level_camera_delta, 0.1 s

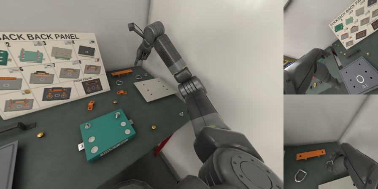R -6 263 584, -32 95 -5, 7 8 99, 11, tips 15 28 125, 15 65 126, 7 43 74, -10 40 66, -21 39 59. L -450 99 -12, 0 100 0, 57 0 -82, 96, tips 15 12 123, 21 -106 124, 4 -106 125, -13 -107 122, -28 -104 102. Base. Head -35 33. Camera 1238, 8 67 73, 99 -12 0

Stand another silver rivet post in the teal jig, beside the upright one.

R526513538501528494501t500501500i500500500m500500500r500500500l500500499 L500499500500500500500 B500500500
